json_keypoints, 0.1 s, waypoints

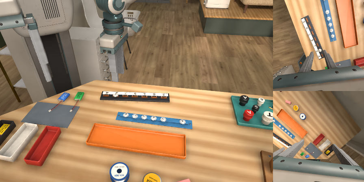R 674 -102 279, 0 0 -100, 0 -100 0, 128. L 511 191 114, 0 1 -100, 71 -70 -1, 44. Camera 1090 -11 520, -70 34 -62, 44 90 -1
{"right": {"points": [674.6, -101.8, 399.1, 674.4, -28.0, 278.9, 674.3, -176.0, 279.3]}, "left": {"points": [511.1, 190.4, 234.1, 533.5, 168.9, 113.9, 487.8, 213.7, 114.4]}}

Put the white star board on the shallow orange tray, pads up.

{"right": {"points": [674.1, -101.4, 399.0, 674.0, -27.5, 278.9, 673.9, -175.5, 279.1]}, "left": {"points": [505.6, 176.2, 187.2, 532.2, 157.7, 67.3, 479.7, 194.3, 67.0]}}
